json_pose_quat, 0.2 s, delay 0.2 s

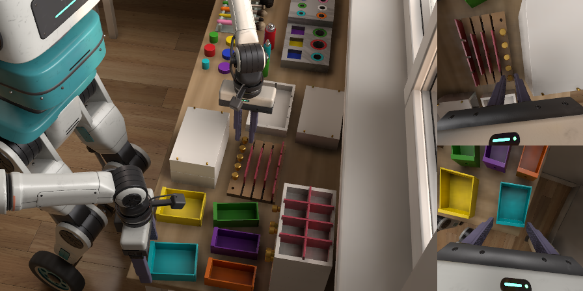R 481 -290 34, 4 2 -100, 40 -91 0, 94. L 525 115 40, 0 0 -100, -97 -23 0, 24. Base. Camera 871 -745 1090, -28 58 -76, 90 44 0
{"right": {"position": [0.481, -0.290, 0.034], "rotation": [0.006, -0.978, -0.206, -0.024], "gripper": 0.094}, "left": {"position": [0.525, 0.115, 0.040], "rotation": [0.001, 0.784, -0.620, 0.001], "gripper": 0.024}, "base": [0.000, 0.000, 0.000]}

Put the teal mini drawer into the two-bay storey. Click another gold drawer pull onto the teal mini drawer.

{"right": {"position": [0.482, -0.290, 0.020], "rotation": [0.005, -0.978, -0.207, -0.025]}, "left": {"position": [0.526, 0.116, 0.032], "rotation": [0.001, 0.784, -0.620, 0.002]}}
